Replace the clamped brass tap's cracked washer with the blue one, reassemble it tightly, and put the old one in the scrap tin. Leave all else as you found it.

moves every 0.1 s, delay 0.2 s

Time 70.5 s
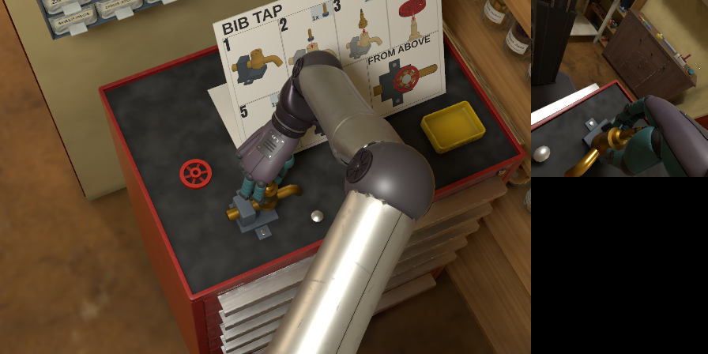C565 R513803387500600500433500426026t515525624i524567625m506566625r490543556l478541551e542700340

Rt501497500i500503500m500503500
Rt501495500i500505500m500504500
Rt500494500i500506500m500508500r500498504l500500503
Rt500497500i500504500m500506500l500499503
Rt499499500m500503500r500498507l501498506
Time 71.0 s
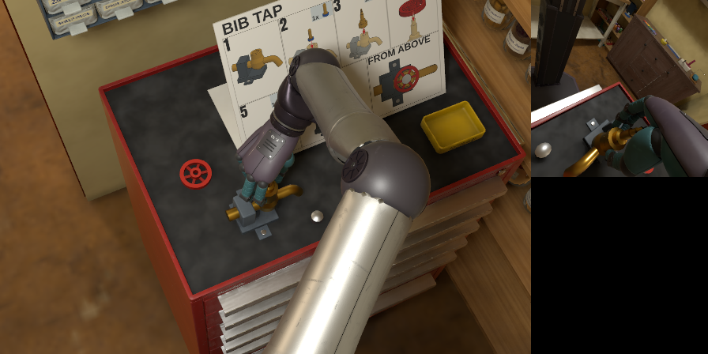C565 R513803387500600500434500425033t516522624i524570625m506569625r490543556l478541551e542700341

R499499499500502500500r500500504
R499499498500512500500r500500504l500500503
R500499498500525500500t500501500r500500502l500500502
R500499499500542500500r500500502l500500502
R500499499500555500500r500500502
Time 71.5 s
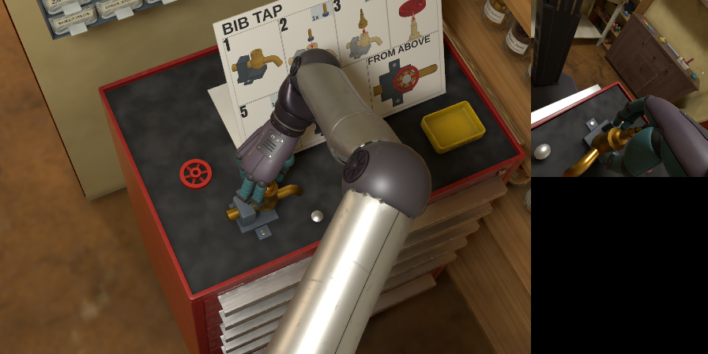C565 R513803387500600500428500431040t515519624i524574625m506575626r490541563l478540557e544699339

R500499499500563500500
R500499499501566500500r500499501
R500499498501567500500
R500499498501567501500
R500499499501567501500
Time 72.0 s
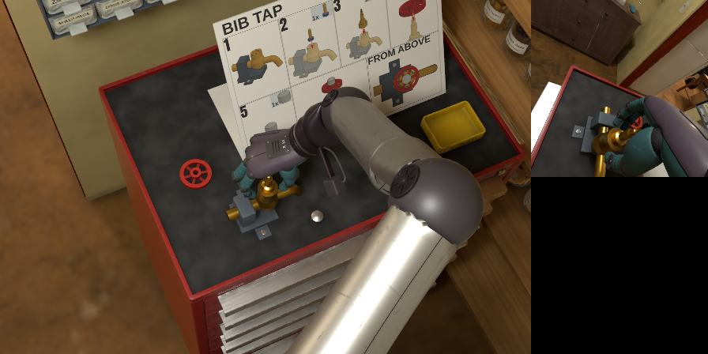C565 R513803387501600499400501501040t515520624i524574625m506575626r490541566l478539559e554690330

R501499499501568500500
R501499498500568500500e505494491
R501499497500567500500
R500499497500567499500e498513510
R500499498500567499500
